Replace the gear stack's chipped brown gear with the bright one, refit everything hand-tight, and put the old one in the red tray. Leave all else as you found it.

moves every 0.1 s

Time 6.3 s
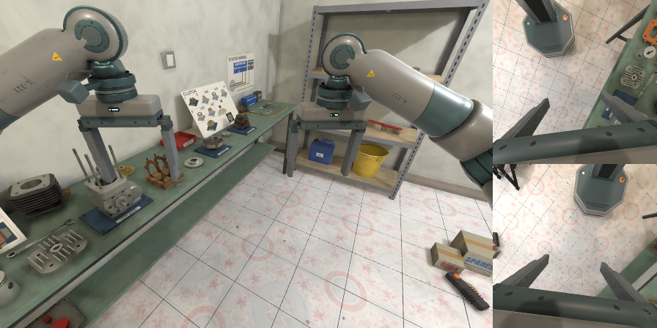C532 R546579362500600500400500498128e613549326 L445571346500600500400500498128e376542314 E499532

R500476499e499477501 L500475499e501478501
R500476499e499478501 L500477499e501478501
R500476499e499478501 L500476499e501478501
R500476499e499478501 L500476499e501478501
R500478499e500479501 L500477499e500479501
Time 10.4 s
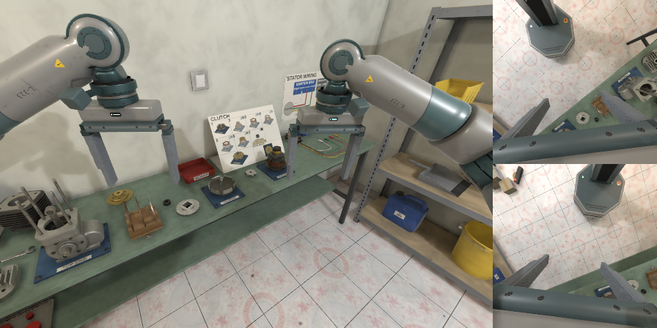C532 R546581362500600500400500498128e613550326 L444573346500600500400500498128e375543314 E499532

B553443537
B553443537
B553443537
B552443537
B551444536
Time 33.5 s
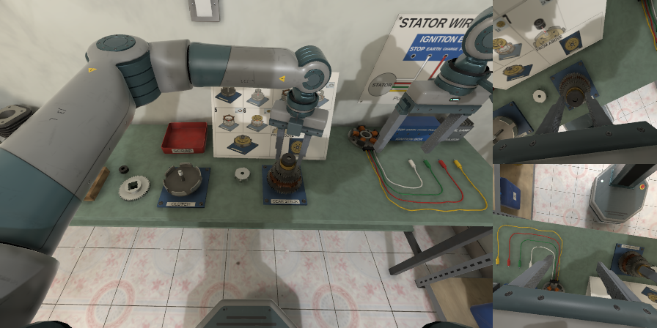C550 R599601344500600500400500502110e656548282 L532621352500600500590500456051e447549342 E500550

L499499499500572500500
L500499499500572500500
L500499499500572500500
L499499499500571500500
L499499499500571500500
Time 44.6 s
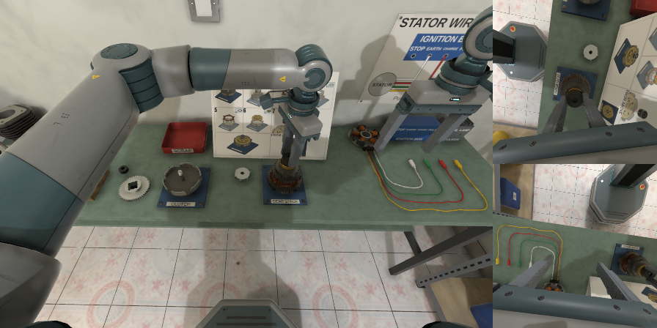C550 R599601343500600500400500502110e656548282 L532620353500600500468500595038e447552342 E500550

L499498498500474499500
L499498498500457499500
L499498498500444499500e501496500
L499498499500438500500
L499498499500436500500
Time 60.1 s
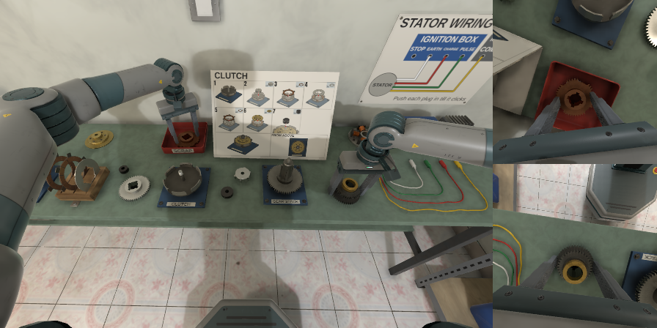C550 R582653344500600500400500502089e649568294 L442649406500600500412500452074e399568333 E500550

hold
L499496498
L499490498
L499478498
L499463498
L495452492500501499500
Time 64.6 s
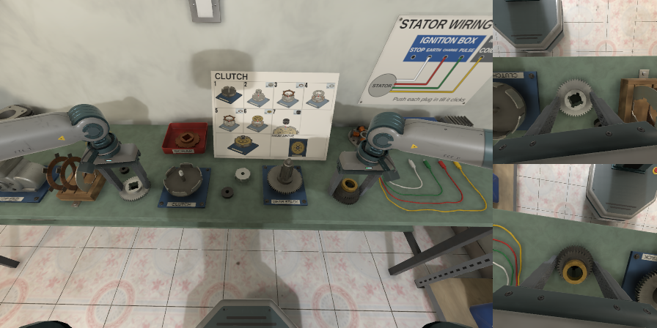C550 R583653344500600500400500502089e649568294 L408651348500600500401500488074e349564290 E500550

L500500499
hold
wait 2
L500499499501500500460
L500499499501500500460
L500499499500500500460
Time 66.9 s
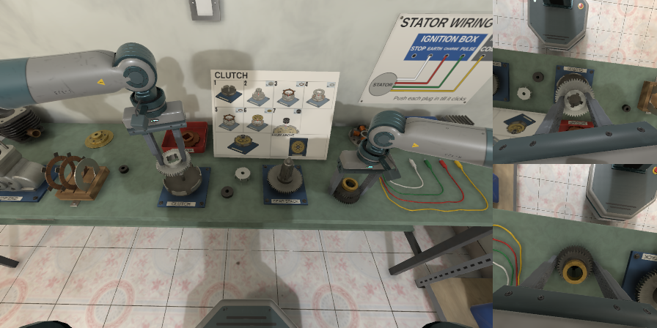C550 R583652344500600500400500502089e649567294 L451618350500600500403500474051e371550316 E500550

L569489501500494500500
L569489501500494499500
L569489501501494499500
L568489501501494499500
L568488500501494500500e564493528
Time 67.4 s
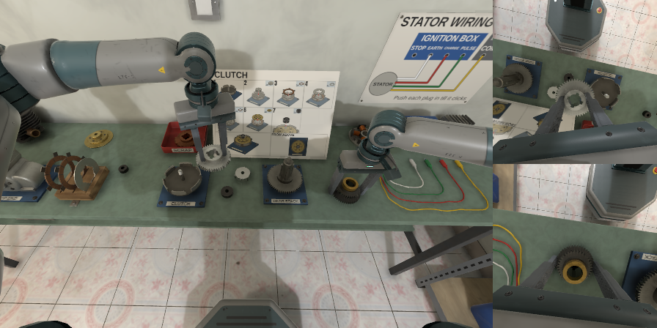C550 R582652344500600500400500502089e649567294 L480614351499600500406499466051e395547331 E500550

L568489501500494500500e563493524
L569488501500494499500e565491520
L568489501500494499500
L568489501501494499500
L568488501501494499500
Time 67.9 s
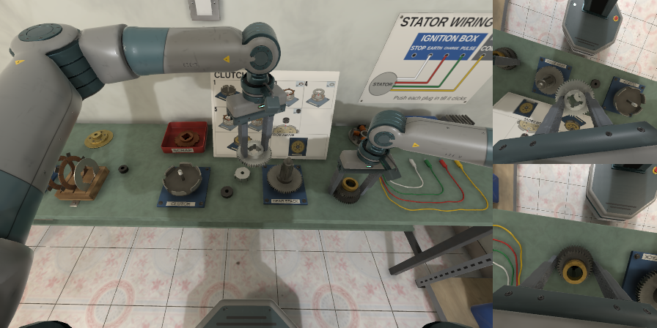C550 R582652344500600500400500502089e649567293 L509611352499600499409499458051e422544340 E500550

L568488500501494499500
L561494500501495499500
L549505500501496499500
L532515500501497499500
L516521500
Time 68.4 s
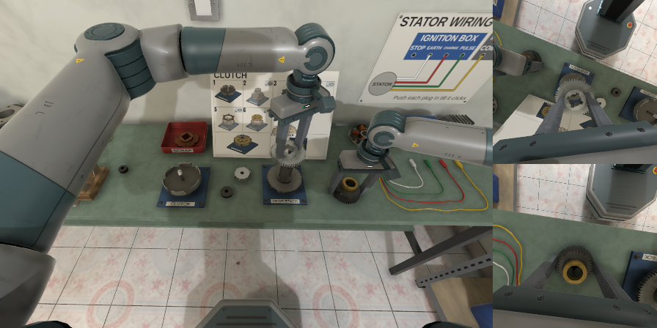C550 R582652344500600500400500502089e648567294 L531612352500600500412500452051e446544341 E500550

L505519500
L499514500
L499508499500500500500
L499505498
hold
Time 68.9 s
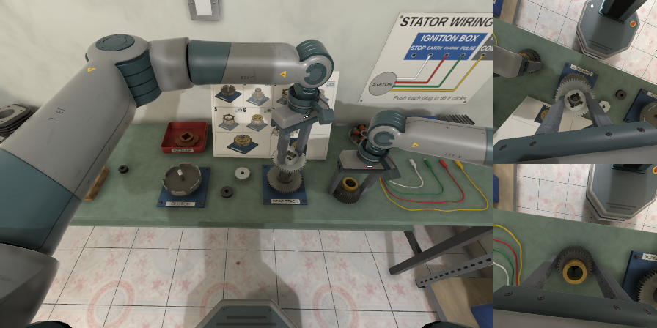C550 R582652344500600500400500502089e648567294 L532619352500600500413500451051e447548341 E500550

L499500499
hold
L498498499
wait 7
L498497499
hold
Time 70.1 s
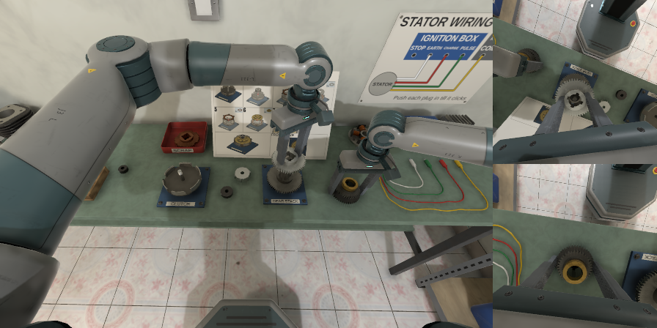C550 R582652344500600500400500502089e648567294 L532619352500600500413500451051e447549341 E500550

hold
hold
L499500498
L499504498
L499508498
L499510498
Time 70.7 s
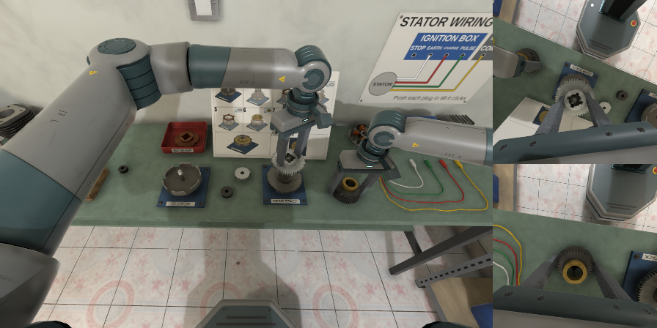C550 R582652344500600500400500502089e648567294 L532621352500600500413500451051e447550341 E500550

L499511498
L499511498
L499511498
L499511498
L499516499
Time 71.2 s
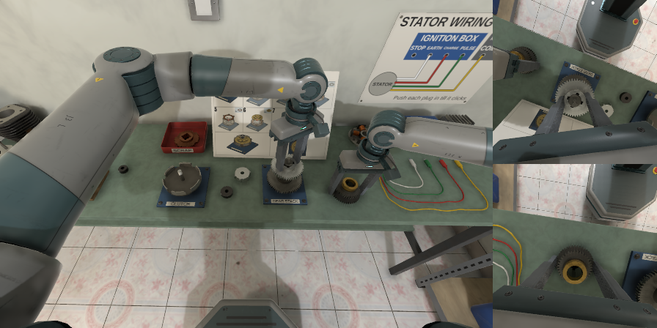C550 R582652344500600500400500502089e648567294 L532627352500600500413500451051e447553341 E500550

L499520499
L499522499
L499519499
L499514498
L498510498
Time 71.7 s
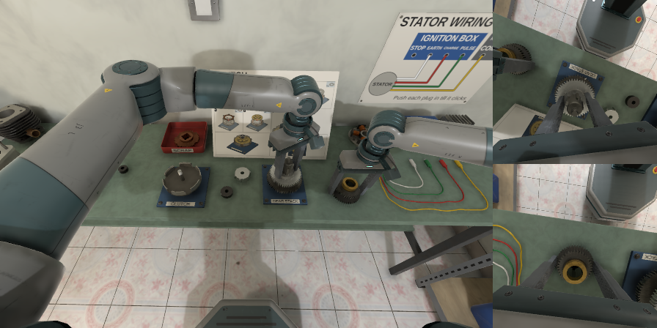C550 R582652344500600500400500502089e648567294 L532636352500600500413500451051e448559341 E500550

hold
hold
hold
L499500499500500500523
hold
hold
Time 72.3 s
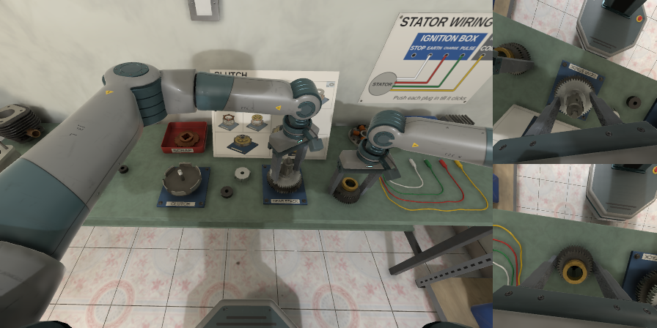C550 R582652344500600500400500502089e648567294 L532637352500600500413500451074e448560341 E500550

hold
L499498498
L499493498
L499486498
L499473499
R499496499 L499461500
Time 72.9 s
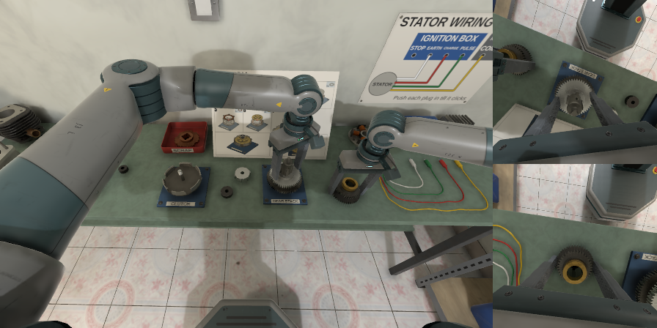C550 R582652344500600500400500502089e648567294 L532634352500600500413500451074e448558341 E500550

R499491499 L498450500
R499484499 L496446499
R497469500 L482455498500499500500
R493457500 L466470499500497500500
R484447502 L451491499500496500500
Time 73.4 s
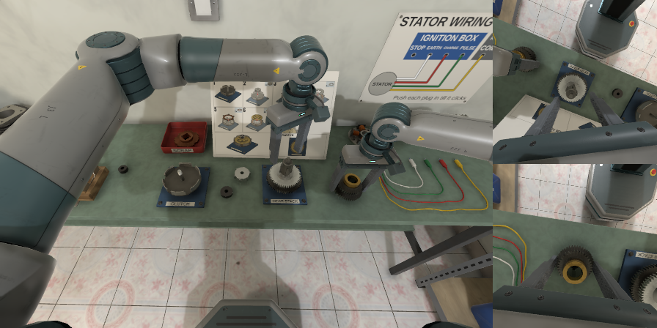C550 R581645344500600500400500502089e648565294 L527615352500600500413500450074e442547342 E500550

R473444503e487479520 L443508500500495500500
R461449505e480480529 L439520500499495500500
R451456507e472482537 L438524500499495500500
R445463508e463485543 L438525498499495500500
R442466508e459485544 L439525495500494501500
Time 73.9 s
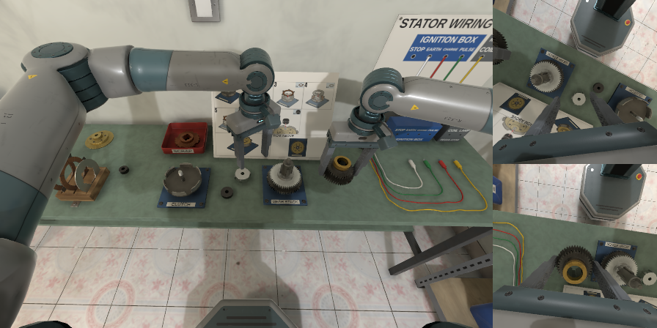C550 R566627347500600500400500502089e640558306 L503623353501600500417500444074e419552339 E500550

R440467508e457485543 L443526489500494501500
R440469508e454487541 L450528481500494501500
R440469508e453487538 L465532476500495500500
R443472508e451485535 L481534475
R452485506 L493529481500498500500
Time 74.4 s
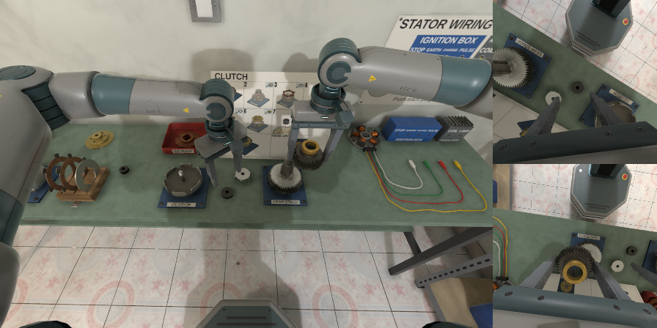C550 R542616351500600500400500502089e622552322 L485636346500600500422501438074e402559334 E500550

R465500504 L498520489
R480512502 L500511495
R491517500 L501506497
R497514499
R500509499 L500501499
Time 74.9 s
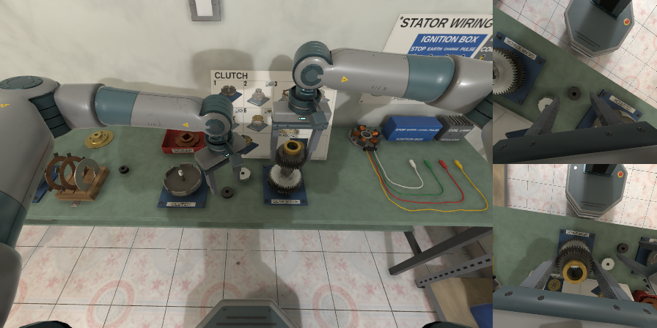C550 R533619352500600500400500502089e614554327 L485642343500600500422500437074e401563334 E500550

R500504499
R500501499
R500500499
hold
hold
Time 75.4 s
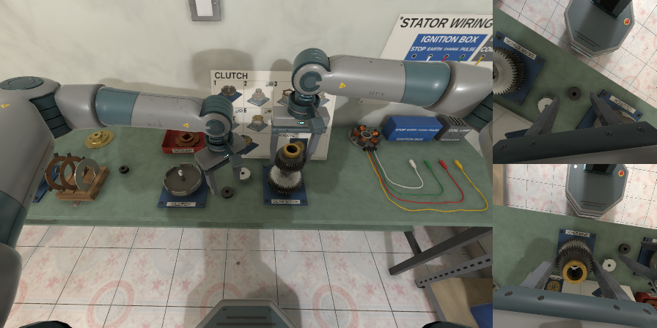C550 R533622352500600500400500502089e614555327 L485642343500600500422500437074e401563334 E500550

hold
R499496498
hold
L500499499
L501499499
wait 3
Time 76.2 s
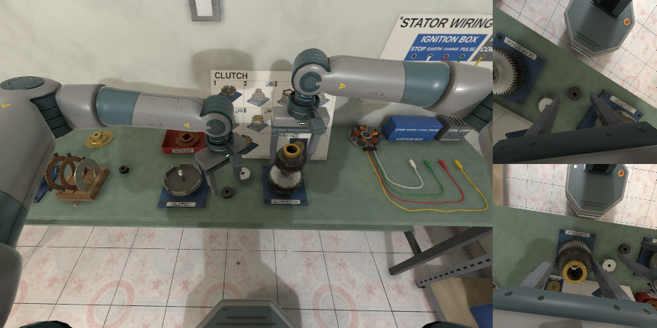C550 R533622352500600500400500502089e614555327 L485642343500600500422500437074e402563334 E500550

R500500499 L500504499500500500486
R499504499 L500510499
R499508499 L501519498
R499510499 L501523498
R500510499 L501521498
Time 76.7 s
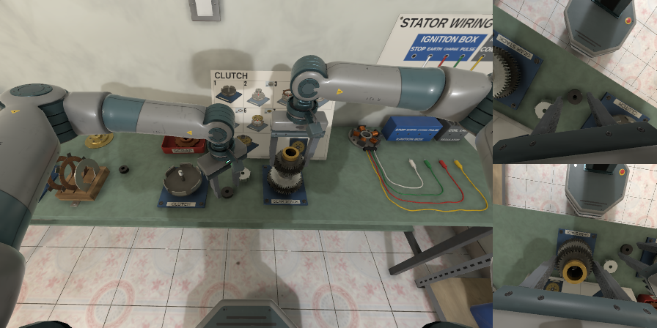C550 R532626352500600500400500502089e614557327 L485648343500600500422500437060e402566334 E500550

R500510499 L500514499
R500510499 L500508498e502503500
R500511499 L500505499
R500512499
R500512499
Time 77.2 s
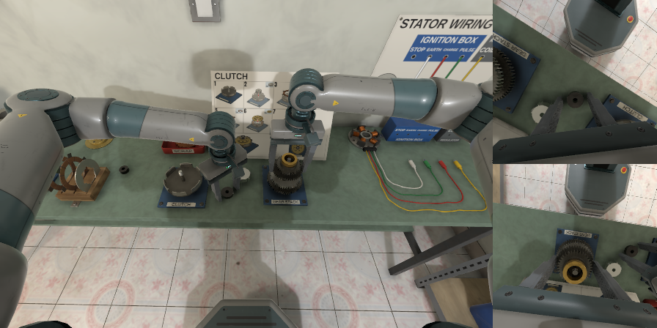C550 R533633352500600500400500502089e614561327 L486652343500600500422500437060e403569334 E500550

R499510499
R499507499
R500503499
hold
R500498499
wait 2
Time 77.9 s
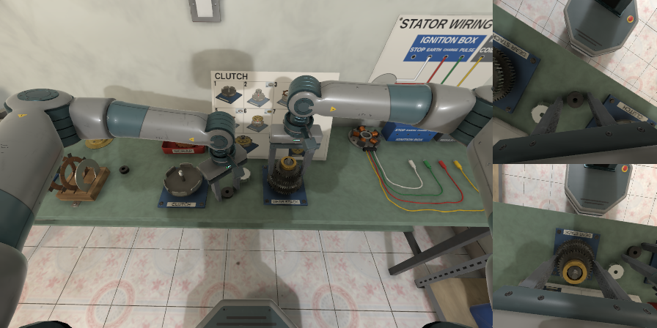C550 R533636352500600500400500502089e613563327 L486652343500600500422500437060e403569334 E500550

R500501499500500500521 L500499499500500500460
L500499499500500500460
L500499499500500500460
L500500499500500500462
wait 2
R500496499
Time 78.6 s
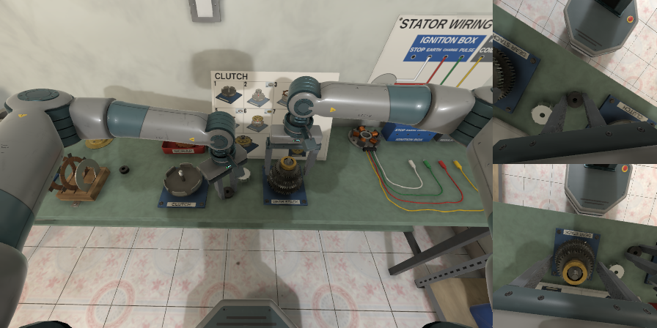C550 R533636352500600500400500502110e613564327 L486652343500600500422500437038e403569334 E500550

R500490499
R500478499
R500465499
R501453498
R503444498e502467500 Le500501500
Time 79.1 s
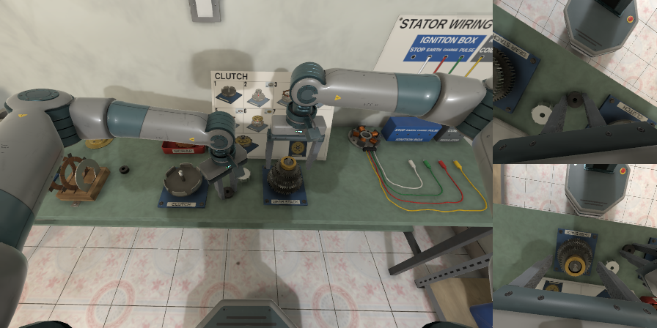C550 R533626352500600500400500502110e614558327 L486652343500600500422500437038e403569334 E500550

R514446496e510468494 L500496499
R531455493e527474483 L500490499
R548468489 L501477500
R560478487 L505461500500498500500
R564484485 L513449501500495500500
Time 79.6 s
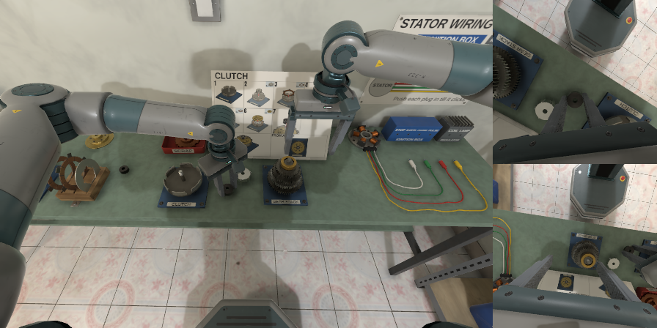C550 R546609349500600500400500502110e626548319 L486646343500600500422500437038e403565334 E500550

R565487485 L525444503500490500500
R565488485 L536447506500484500500
R566488486500500499500e544498452 L546455508500480500500
R565487486e540497451 L552463510500477500500
R565487486e537498450 L555468510500477500500
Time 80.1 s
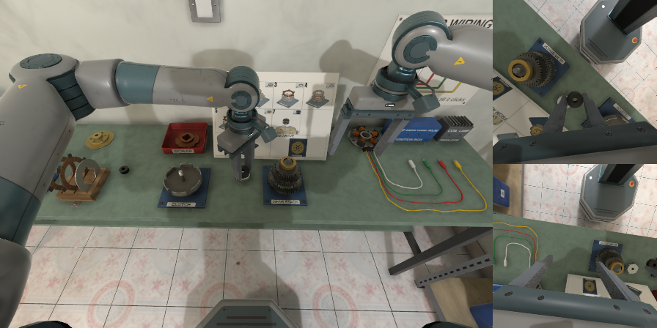C550 R574604344500600500400499502110e646548299 L501626346500600500438499421038e416554339 E500550

R562488485e532501452 L556470510501476500500
R558488487e527500455 L555470509501476500500
R548490488 L554472509501476500500
R535492491 L553474509501477499500
R521494495 L544483508501481499500
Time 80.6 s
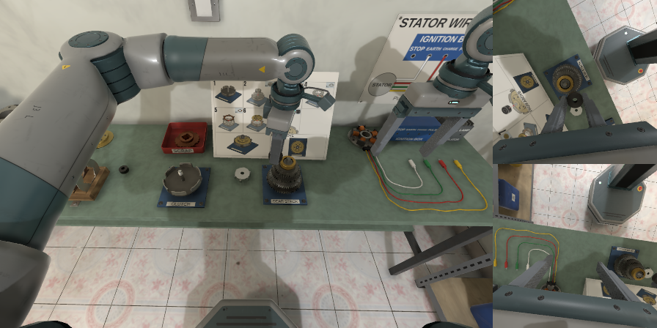C550 R597599339500600500400500502110e656547281 L524614351499600500469499405038e440547342 E500550

R510497497 L530498505501487499500
L515509502
L505512501
L500510500
L499506499
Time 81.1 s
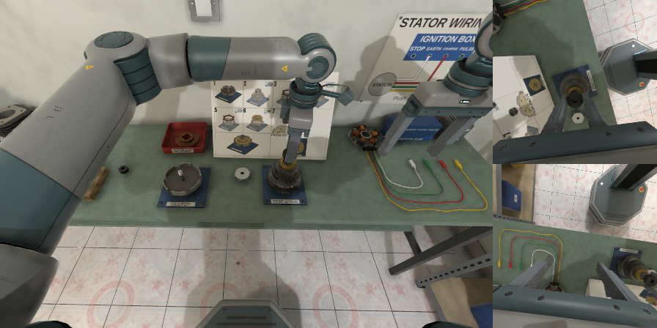C550 R599599339500600500400500502110e658547279 L532616353500600500480500402038e448548341 E500550

R499499499 L499504499
hold
hold
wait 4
R498498499
hold
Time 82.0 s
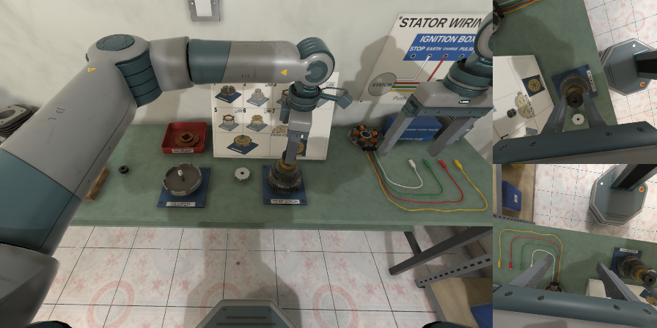C550 R599599339500600500400500502110e657547279 L532617353500600500480500402038e448548342 E500550

hold
hold
L499502498
L499505498
L499508498
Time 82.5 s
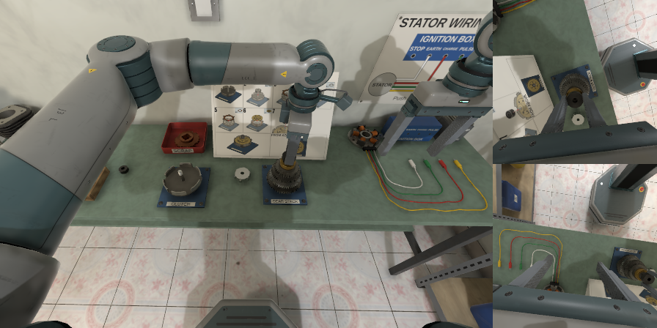C550 R599599339500600500400500502110e657547279 L532618353500600500480500402038e448549342 E500550

R499499499 L499508499500501500500
L499505499500508500500
L498502499500518500500
L498500499500536500500
L498500499500551500500
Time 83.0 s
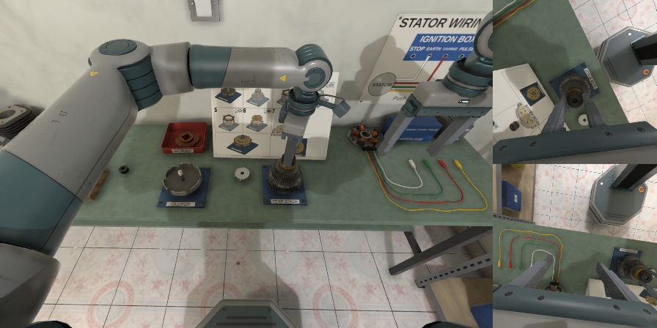C550 R599599339500600500400500502110e657547279 L532620353500600500456500410038e447550342 E500550

L498500499500562500500
L498500499500567500500
L499500499500568500500
L499500500500568500500
L499500500500568500500
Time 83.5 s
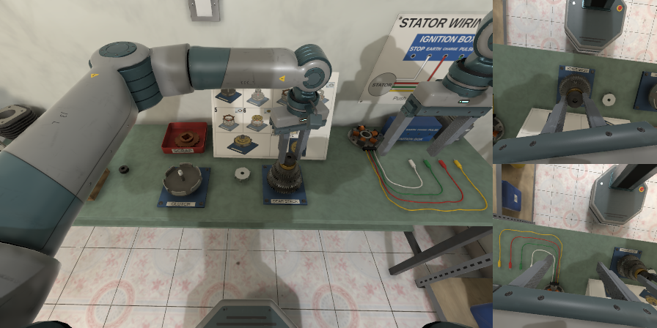C550 R599599339500600500400500502110e657547279 L532620352500600500401500485038e447551342 E500550

L499500500500568500500
L499500500500569500500
L500500500500569500500
L500500500501569500500
L500500500501566500500
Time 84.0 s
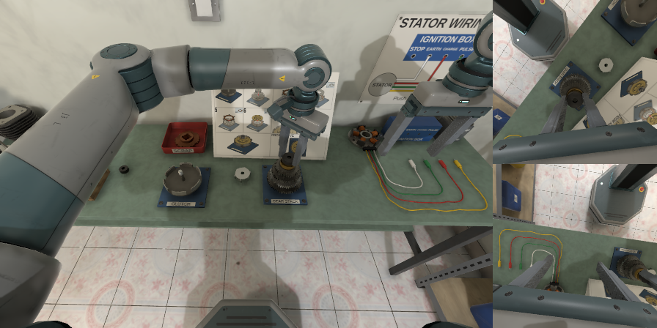C550 R599599339500600500400500502110e658547279 L532620353500600500434500575038e447552342 E500550

L500500499501554500500
L501500499501539500500
L501500499500523500500
hold
hold
